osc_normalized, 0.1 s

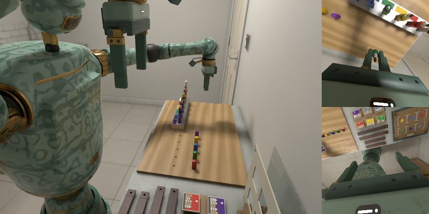R 378 -164 477, -1 0 -100, 0 -100 0, 110. L 536 530 202, 0 0 -100, -15 99 0, 18. Base. Camera 512 -542 590, -18 88 -43, 98 20 -1

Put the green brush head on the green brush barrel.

[0.000, 0.000, 0.000, 0.000, 0.000, 0.000, -1.00, -0.048, -0.004, -0.017, 0.000, 0.000, 0.014, 0.77, 0.000, 0.000, 0.000]
